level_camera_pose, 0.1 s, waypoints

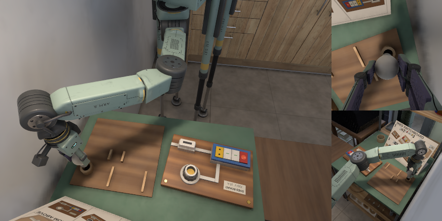R -282 583 253, 0 100 0, -88 0 47, 42. Base. Camera 1476, -1 80 60, 100 1 0
R430646313500600500412500547042 B500500500

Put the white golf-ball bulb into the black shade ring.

R432639313500600500408500540036 B499500500
